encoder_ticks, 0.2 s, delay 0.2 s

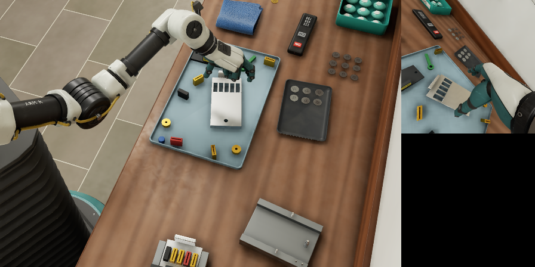R joints 46 -8 61 -33 -80 46, 650 -236 121, 1 -1 -100, 72 -69 2, 96, tips 15 -12 123, 23 106 124, 6 106 125, -10 40 66, -22 39 60. Torso joints 380. Base. Camera 15 -855 1192, 36 41 -84, 76 -66 0
2568,1962,2747,1670,1140,2568,96,15,-12,123,23,106,124,6,106,125,-10,40,66,-22,39,60,380,0,0,2048

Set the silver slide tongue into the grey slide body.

2529,1972,2639,1660,1272,2643,96,15,-12,123,23,106,124,5,106,125,-10,40,66,-21,39,60,380,0,0,2048
